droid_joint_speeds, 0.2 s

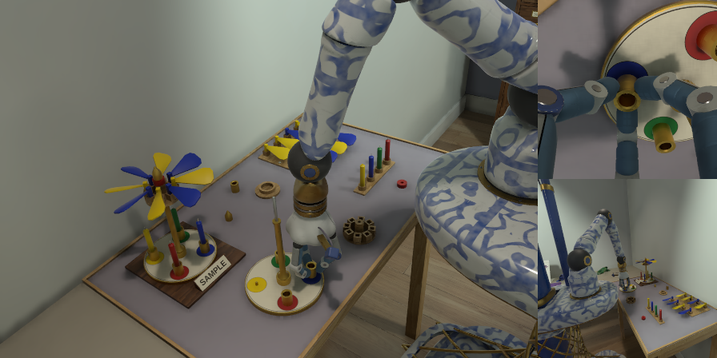R joints -53 42 -3 121 8 15 7, 312 305 40, 3 3 -100, 81 59 4, 14, tips 0 -16 145, 14 7 145, -13 7 145. Torso joints 562. Base. Camera -175 790 761, 62 -52 -59, -69 -71 -10

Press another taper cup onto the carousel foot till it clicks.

[0.01, 0.13, 0.02, -0.06, 0.01, -0.07, 0.00, 1.00, 0.000, 0.000, 0.000, 0.000, 0.000, 0.000, 0.000, 0.000, 0.000, -0.001, 0.000, 0.000, 0.00]
